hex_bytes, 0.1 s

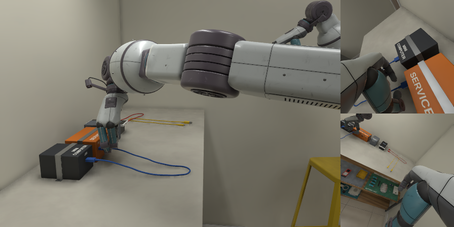R 480 64 1208, 0 100 0, -96 0 29, 60, tips 22 1 153, 22 108 154, 9 54 93. L -179 296 822, 6 99 11, -1 -11 99, 14, tips 24 -33 133, 26 -82 135, 9 -54 92. Base. Camera 337, 0 22 98, 100 0 0

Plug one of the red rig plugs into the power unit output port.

8008008008008008009C980083680280D7E17C28008008007BC8057728047FB851DC4800800800800800800800800800800800800
